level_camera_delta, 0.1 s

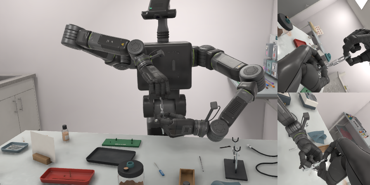R 74 265 928, 8 100 -5, 54 -8 -84, 1, tips 18 34 106, 19 56 108, 6 44 66, -10 42 59, -21 41 54. L 69 325 939, -70 -21 68, 70 -2 72, 0, tips 18 -36 106, 19 -55 108, 7 -45 62, -11 -43 55, -23 -42 51. Base. Camera 502, -1 24 97, 100 4 0

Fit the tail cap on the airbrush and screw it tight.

R500501500500500500499t500502499i501497498m500500500r500499501l500500500 L500500500t502481489i505520483m500500499r500500500l501500499
